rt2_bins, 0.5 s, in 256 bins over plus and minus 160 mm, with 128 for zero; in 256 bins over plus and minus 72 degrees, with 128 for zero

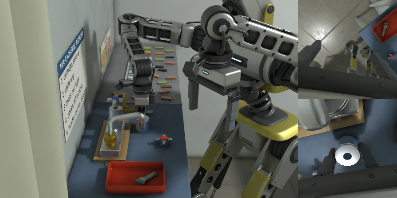R 348 -192 35, 0 0 -100, -58 -82 0, 48. L 477 292 317, 0 0 -100, 0 -100 0, 110. Base. Camera 1023 858 728, -50 -75 -43, -83 56 0

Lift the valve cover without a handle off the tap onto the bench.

0 128 128 125 128 128 128 90 128 128 128 128 128 128 0 128 128 128
